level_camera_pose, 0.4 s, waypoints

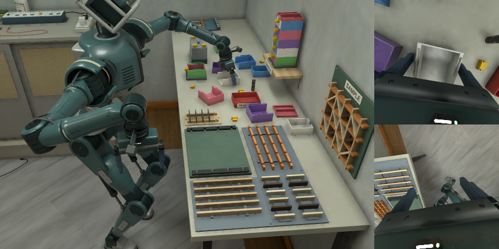R -144 714 775, 1 100 0, -98 1 -18, 110. L 229 931 1724, 25 97 6, 23 0 -97, 108. Base. Camera 960, -1 59 81, 100 1 0
R464678444501600500402501482110 L557733681525597506523500403108 B500500500

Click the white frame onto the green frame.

L557733681525597506523500403086
